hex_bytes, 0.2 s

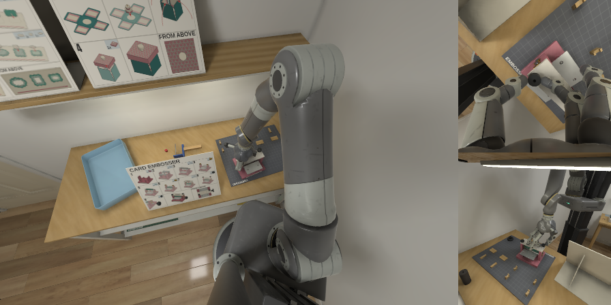R 71 835 407, -1 100 -1, 36 1 93, 25, tips 0 -26 175, 30 95 176, 0 23 178, -30 95 177. Base. Head 20 61. Camera 978, 0 87 49, 100 0 0

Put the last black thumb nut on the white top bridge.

7FE8057FF81480E3B2C5B8007C980680089A7B380083D80180089B7A6800800800800800
